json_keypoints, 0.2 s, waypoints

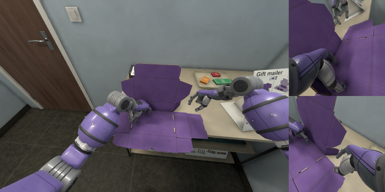R 518 -224 910, -23 20 -95, 91 38 -14, 8, tips 16 43 123, 22 93 125, 5 41 64, -10 38 59. L 496 47 836, 1 0 -100, -72 70 -1, 46, tips 17 -4 124, 20 -90 125, 5 -40 64, -10 -38 59. Base. Camera 147 6 1359, 70 6 -71, 9 -100 0
{"right": {"points": [545.8, -247.2, 1024.4, 505.4, -229.0, 912.0, 531.4, -218.0, 908.1], "thumb": [16.1, 43.4, 122.9], "index": [21.5, 93.1, 125.1], "middle": [5.5, 40.7, 63.6], "ring": [-9.9, 37.8, 59.1]}, "left": {"points": [495.0, 47.1, 956.2, 472.4, 70.2, 836.0, 520.1, 24.1, 836.5], "thumb": [17.2, -3.8, 123.5], "index": [20.2, -90.1, 124.9], "middle": [5.4, -40.3, 63.8], "ring": [-9.9, -37.6, 58.8]}, "base": [0.0, 0.0, 0.000]}

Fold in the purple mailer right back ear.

{"right": {"points": [509.9, -199.4, 1024.8, 468.2, -186.2, 912.2, 495.1, -178.6, 906.7], "thumb": [16.0, 43.6, 122.6], "index": [22.0, 93.1, 125.2], "middle": [5.5, 40.6, 63.6], "ring": [-9.9, 37.0, 59.3]}, "left": {"points": [491.4, 48.8, 943.7, 469.1, 70.7, 823.7, 514.3, 27.0, 823.8], "thumb": [20.8, -4.8, 123.5], "index": [20.7, -85.3, 125.4], "middle": [5.3, -40.3, 63.7]}, "base": [-0.1, 0.0, 0.000]}
